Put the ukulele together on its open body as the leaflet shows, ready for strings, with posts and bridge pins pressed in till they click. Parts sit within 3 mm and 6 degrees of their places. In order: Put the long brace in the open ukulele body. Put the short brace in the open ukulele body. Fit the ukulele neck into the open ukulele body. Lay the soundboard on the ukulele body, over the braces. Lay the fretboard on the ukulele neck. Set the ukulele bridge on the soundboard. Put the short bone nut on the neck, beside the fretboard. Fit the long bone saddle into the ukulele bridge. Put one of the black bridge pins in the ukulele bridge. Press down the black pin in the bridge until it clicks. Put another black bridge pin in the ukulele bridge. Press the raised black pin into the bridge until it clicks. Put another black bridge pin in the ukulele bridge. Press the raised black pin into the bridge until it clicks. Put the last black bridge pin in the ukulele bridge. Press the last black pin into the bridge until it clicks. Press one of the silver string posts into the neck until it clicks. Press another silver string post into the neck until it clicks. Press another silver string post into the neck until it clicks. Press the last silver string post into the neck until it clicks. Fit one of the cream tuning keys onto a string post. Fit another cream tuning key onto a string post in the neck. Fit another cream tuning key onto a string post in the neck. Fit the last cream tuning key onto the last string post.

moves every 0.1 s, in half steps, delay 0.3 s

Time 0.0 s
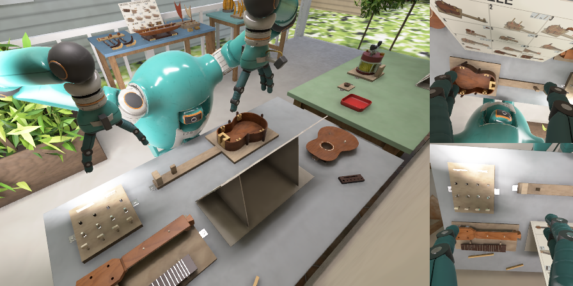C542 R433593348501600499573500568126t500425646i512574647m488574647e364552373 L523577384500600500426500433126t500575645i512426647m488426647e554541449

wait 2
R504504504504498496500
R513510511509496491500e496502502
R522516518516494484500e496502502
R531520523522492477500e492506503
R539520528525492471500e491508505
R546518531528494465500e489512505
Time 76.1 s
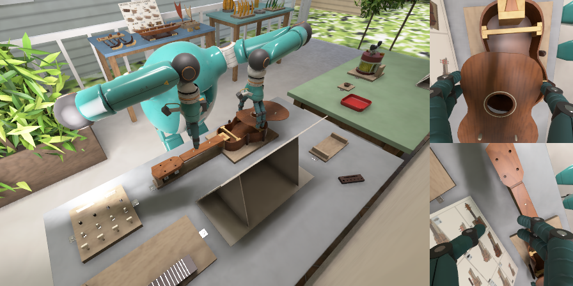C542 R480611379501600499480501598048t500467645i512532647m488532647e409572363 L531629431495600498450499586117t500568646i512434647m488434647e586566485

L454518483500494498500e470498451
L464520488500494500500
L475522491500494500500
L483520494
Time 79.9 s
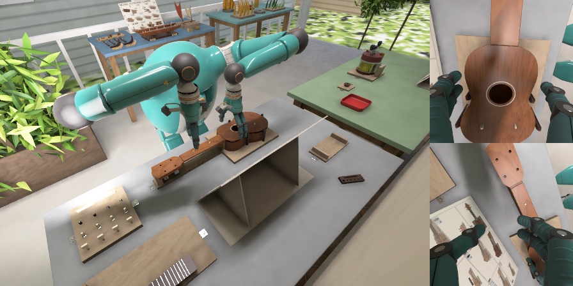C542 R480611379501600499480501598048t500467645i512532647m488532647e409571363 L514637426499600499440500580115t500567646i512435648m488434648e576566465

L538502530t500500499i500503500m500503500
L535504526t500498499i500503500m500504500
L529508523t500498498i500502499
L518514514t500496500i500501500m500502500e508504519
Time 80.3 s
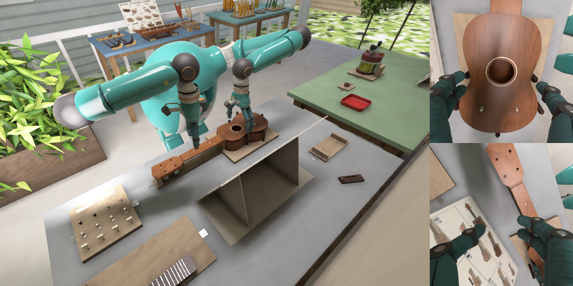C542 R480611379501600499480501598048t500467645i512532647m488532647e409571363 L522636432500600499440501580107t500562647i512438647m488439647e582566475

L507516505t500489501i500507501m500507501e503502506
L504514502t500499501i500501500m500501500
L504510502t500496500i500505500m500504500
L504504504t500505499i500497499m500496499
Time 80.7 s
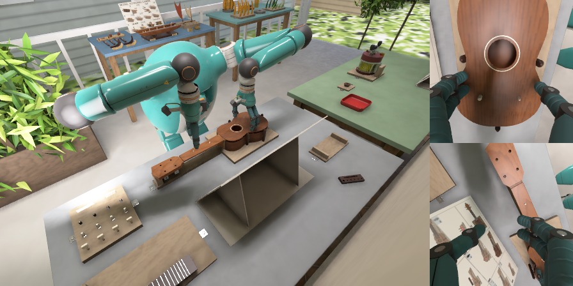C542 R480611379501600499480501598048t500467645i512532647m488532647e409571363 L527638436499600499440500580099t500559646i512442647m488443647e586568482

L505502506
L504506504
L504510502
hold
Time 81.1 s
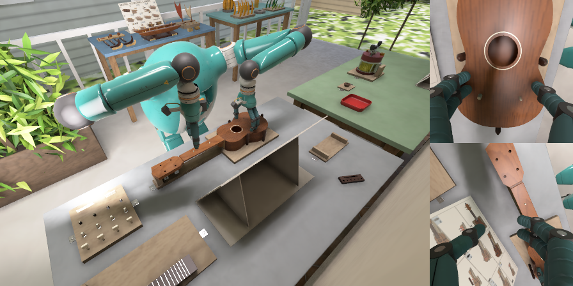C542 R480611379501600499480501598048t500467645i512532647m488532647e409572363 L528640437500600499440500580095t500557646i512445647m488445647e586568483

hold
hold
L502490500
L500472500i500498500m500498500
L500448500i500499500m500499500
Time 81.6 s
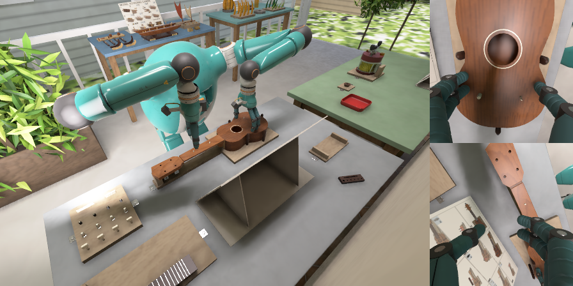C542 R480611379501600499480501598048t500467645i512532647m488532647e409572363 L529640437500600499441501580099t500559645i512443647m488443647e587569484

L500428500e492464517
L498420500e490460517
L498426500e489466513
L500452500
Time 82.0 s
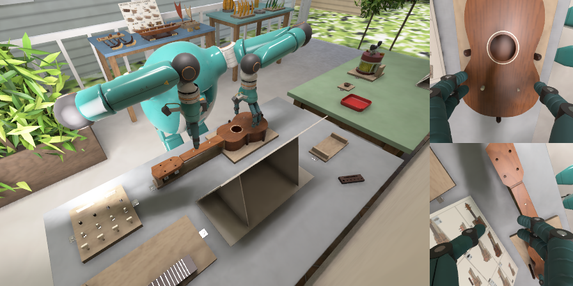C542 R480611379501600499480501598048t500467645i512532647m488532647e409572363 L529632437500600499440501580101t500559645i512442647m488442647e586566485

L500480500
hold
hold
hold
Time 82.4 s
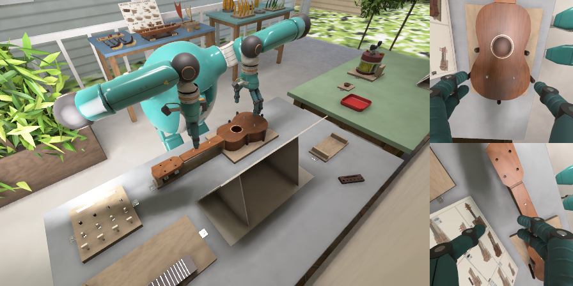C542 R480611379501600499480501598048t500467645i512532647m488532647e409571363 L529619437500600499440501580101t500559645i512442647m488442647e584559488

B500499501
B499495503
B498489507
B498482511
B497477514
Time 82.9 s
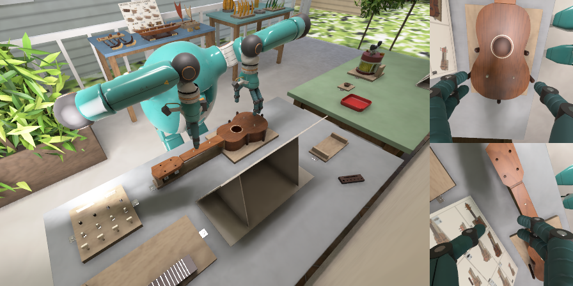C542 R480611379501600499480501598048t500467645i512532647m488532647e409571363 L529619437500600499440501580101t500559645i512442647m488442647e584559488

B497473516
B496470518
B496467520
B496466521
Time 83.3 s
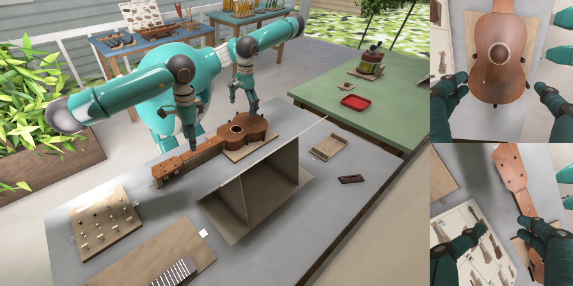C542 R477611376501600499476501597048t500467645i512532647m488532647e407571358 L523619436500600499437500578101t500559645i512442647m488442647e578559489

B496465521
B496465521
B496467520
B496470519
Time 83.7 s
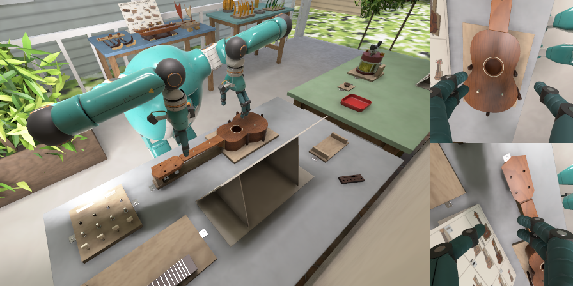C542 R471611370501600499470501595048t500467645i512532647m488532647e403571348 L514619432500600499433501574101t500559645i512442647m488442647e566559489

B497473517
B497477514
B498482511
B498487508
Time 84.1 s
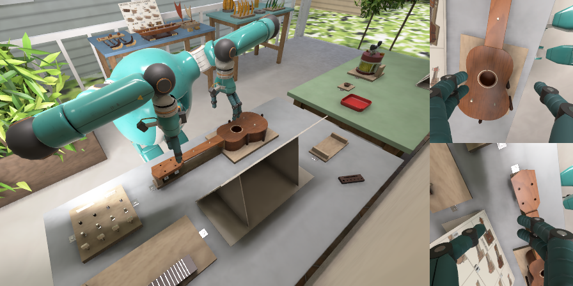C542 R466611364501600500465501593048t500467645i512532647m488532647e399571337 L505619429500600499428501570101t500559645i512442647m488442647e553559488

B499493505
hold
hold
hold
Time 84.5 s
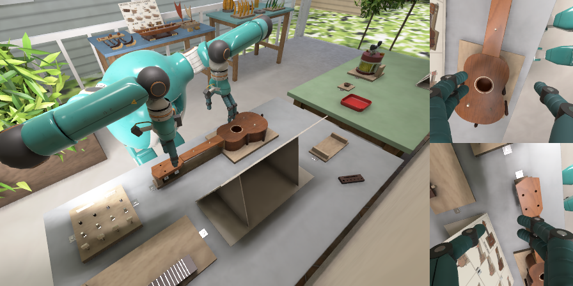C542 R464611360501600500462501592048t500467645i512532647m488532647e398571331 L501619426500600499426501567101t500559645i512442647m488442647e546559487

hold
hold
R499484488t500497500i500503500m500503500
R499472474500498500500
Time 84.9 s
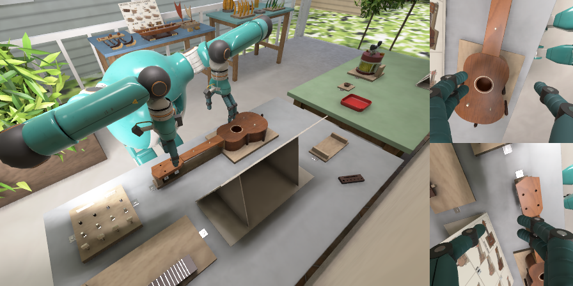C542 R464611360501600500462501592048t500467645i512532647m488532647e398571331 L501619427500600499426501567101t500559645i512442647m488442647e546559487

R496482444500494500500t500498500m500502500
R490500415500490500500
R488518395500490500500
R489532389500490500500
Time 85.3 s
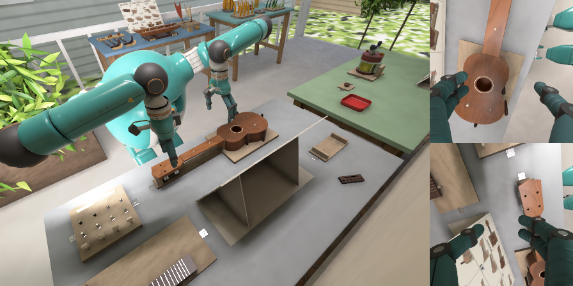C542 R464607356501600500460501592052t500465645i512534647m488534647e397571331 L501619427500600499426501567101t500559645i512442647m488442647e546559487

R489542389500490500500e475518497
R489546389498490500500e482514498
R489548390498490500500
R490552392498492500500
